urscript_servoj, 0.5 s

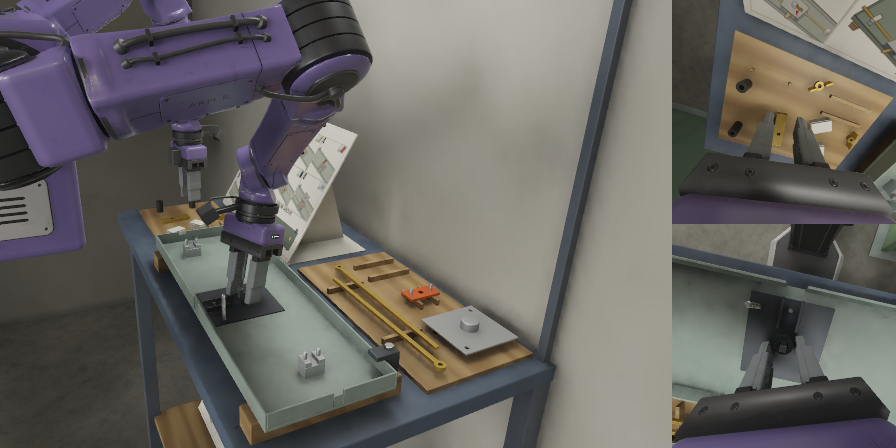R joints 107 11 52 106 93 70 -143, 362 -31 55, -19 -8 -98, -38 92 0, 34. L joints 130 6 -32 109 51 -36 136, 405 456 70, 0 0 -100, 18 -98 0, 29. Torso joints 824. Base. Camera 92 -778 483, 47 80 -36, 87 -49 5
servoj([1.8657, 0.2002, 0.9075, 1.8438, 1.6158, 1.2175, -2.5022]) # right
rq_move(164) # right
servoj([2.2737, 0.1114, -0.5585, 1.9061, 0.8924, -0.6311, 2.3673]) # left
rq_move(176) # left
set_torso([0.824])
set_base([0.000, 0.000, 0.0000])

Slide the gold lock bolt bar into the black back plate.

servoj([1.9160, 0.2192, 0.9320, 1.8633, 1.6387, 1.2647, -2.5204]) # right
